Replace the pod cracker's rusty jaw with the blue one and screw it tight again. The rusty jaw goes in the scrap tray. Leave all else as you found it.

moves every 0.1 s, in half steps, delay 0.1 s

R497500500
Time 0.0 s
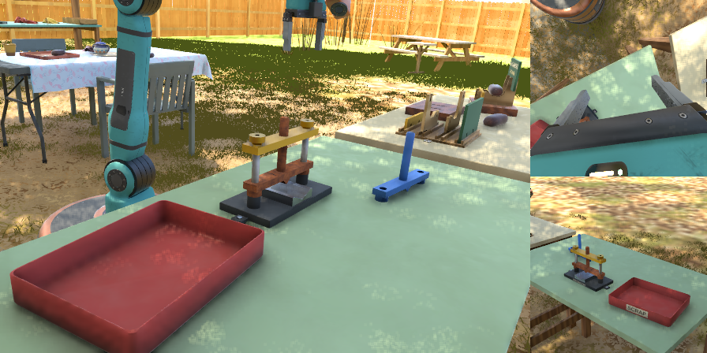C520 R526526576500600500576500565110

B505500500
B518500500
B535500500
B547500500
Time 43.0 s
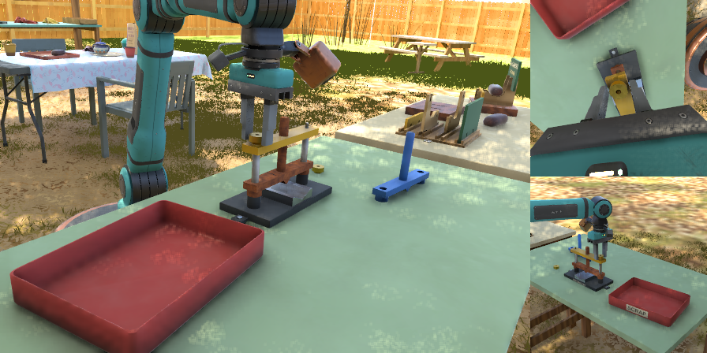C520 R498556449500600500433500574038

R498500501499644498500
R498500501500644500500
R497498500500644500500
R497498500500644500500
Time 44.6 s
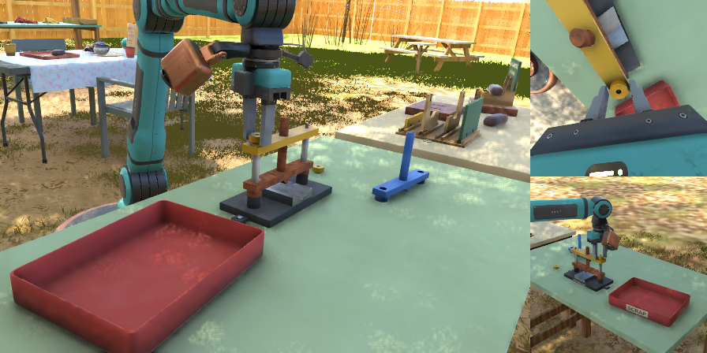C520 R498556449500600500553500415038

R497500500500644500500
R497500500502640499500
R497500500502626499500
R496498501502604499500
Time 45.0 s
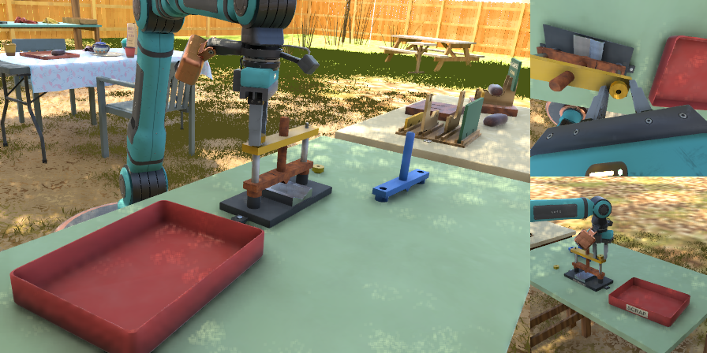C520 R499556449500600499474499404038

R497500500500568500500
R498500501500530500462
R498500501500482500500
R497500500502442499500
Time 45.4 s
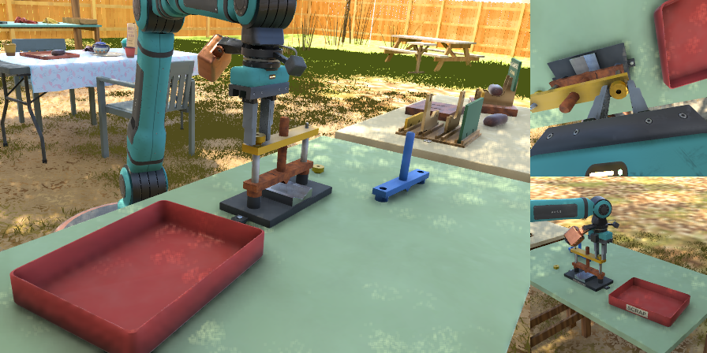C520 R499556449500600499440499420027

R496498501502404499500
R496498501500380500500
R496498501500364500500
R496498501500358500500
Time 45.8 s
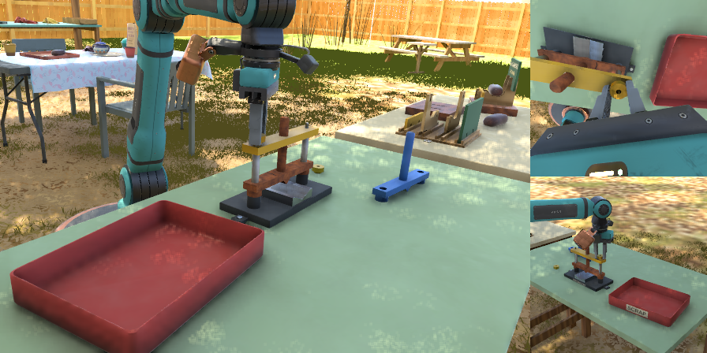C520 R499556449500600499490499400027

R497498500500356500500
R497498500500356500500
R497498500500356500500
R497498500500356500500
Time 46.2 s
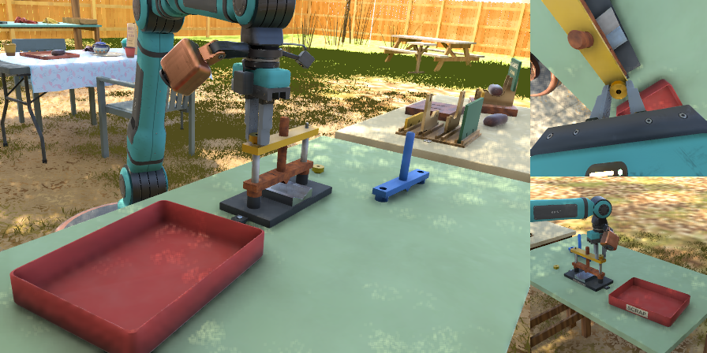C520 R499556449500600500567499425027

R497498500498356501500
R497498500498356501500
R497498500498356501500
R497498500498356501500
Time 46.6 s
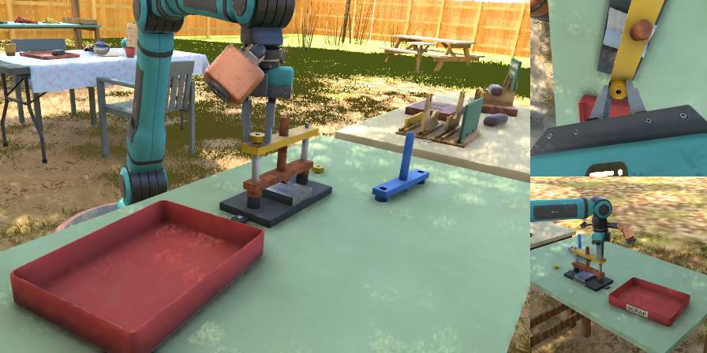C520 R499556449500600500600500499027

R497498500498356501500
R497498500498356501500
R497498500498356501500
R497498500498356501500
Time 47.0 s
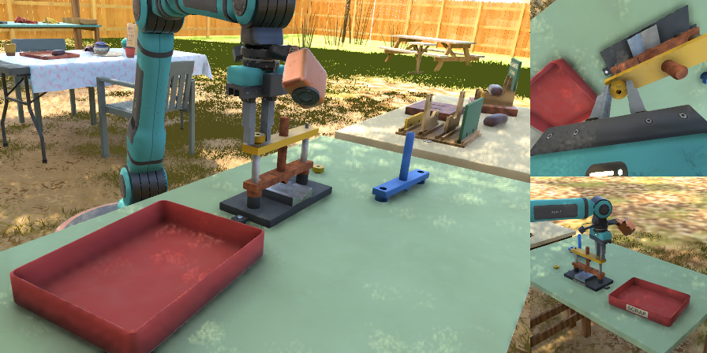C520 R498556449500600500568500573027

R497498500500356500500
R497498500500356500500
R497498500500356500500
R497498500500356500500
